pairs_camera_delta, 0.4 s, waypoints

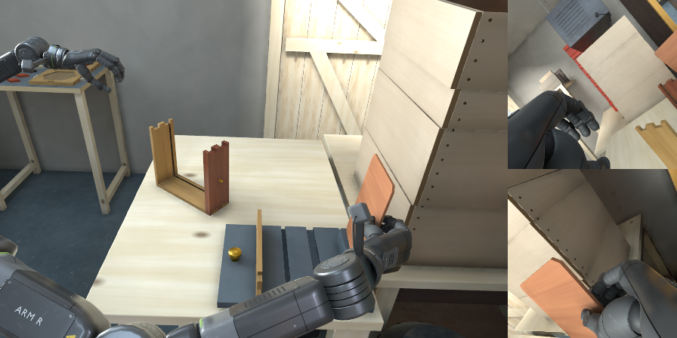R 231 100 690, 0 -27 96, 100 3 1, 0, tips 17 44 123, 21 59 122, 4 56 118, -12 81 122, -28 83 109. L -404 -247 1030, 64 64 43, -77 53 35, 36, tips 15 -22 124, 21 -72 125, 4 -72 125, -13 -73 122, -28 -75 109. Base. Camera 642, 4 -85 -53

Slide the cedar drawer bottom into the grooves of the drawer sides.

R: position x=-69 y=-112 z=+47 rotation rx=-12.4 ry=-2.0 rz=-19.8 thumb thumb_x=+4 thumb_y=+27 thumb_z=-15 index index_x=+0 index_y=-14 index_z=-7 middle middle_x=+1 middle_y=-10 middle_z=-6 ring ring_x=+0 ring_y=+0 ring_z=+0 little little_x=+0 little_y=+0 little_z=+0 | L: position x=+1 y=-2 z=-1 rotation rx=-0.3 ry=+0.0 rz=+0.1 grip=-1 thumb thumb_x=+0 thumb_y=-1 thumb_z=+0 index index_x=+0 index_y=+0 index_z=+0 middle middle_x=+0 middle_y=+1 middle_z=+0 ring ring_x=+0 ring_y=+0 ring_z=+0 little little_x=+0 little_y=+0 little_z=+0 | base forward=+0 left=+0 turn_left=+0.0
